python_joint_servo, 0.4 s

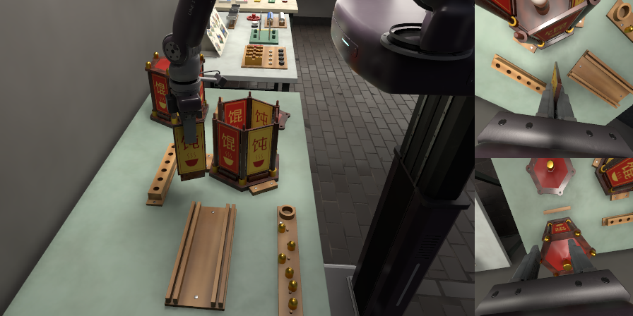R joints 30 54 11 72 0 43 -28, 497 -437 319, 1 0 -100, 3 100 0, 55. L joints -21 61 24 70 -1 25 44, 477 26 185, 0 1 -100, -37 93 0, 9. Torso joints 982. Base. Camera 324 734 646, 4 -80 -59, -100 -6 1
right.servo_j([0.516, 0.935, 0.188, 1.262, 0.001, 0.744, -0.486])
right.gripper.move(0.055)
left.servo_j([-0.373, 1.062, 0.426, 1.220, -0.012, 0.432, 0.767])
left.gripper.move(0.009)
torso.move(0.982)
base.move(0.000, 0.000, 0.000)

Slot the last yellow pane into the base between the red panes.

right.servo_j([0.515, 0.934, 0.189, 1.262, 0.001, 0.744, -0.486])
left.servo_j([-0.526, 1.152, 0.359, 1.101, 0.007, 0.526, 1.478])
left.gripper.move(0.006)
